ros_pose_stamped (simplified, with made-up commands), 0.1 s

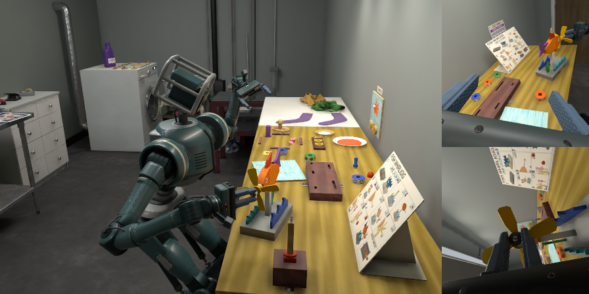R 423 -315 177, 63 77 1, 1 0 -100, 19. L 253 327 341, 69 -67 -27, -71 -55 -44, 110. Base. Camera 760 -1368 709, -36 88 -32, 93 37 -3
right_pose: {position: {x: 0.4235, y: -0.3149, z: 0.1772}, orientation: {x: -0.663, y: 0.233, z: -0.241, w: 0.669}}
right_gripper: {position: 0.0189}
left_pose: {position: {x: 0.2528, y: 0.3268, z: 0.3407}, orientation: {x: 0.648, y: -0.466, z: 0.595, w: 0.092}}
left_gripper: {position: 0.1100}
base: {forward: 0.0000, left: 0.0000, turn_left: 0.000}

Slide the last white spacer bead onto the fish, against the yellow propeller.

right_pose: {position: {x: 0.4237, y: -0.3107, z: 0.1772}, orientation: {x: -0.664, y: 0.234, z: -0.241, w: 0.668}}
right_gripper: {position: 0.0000}
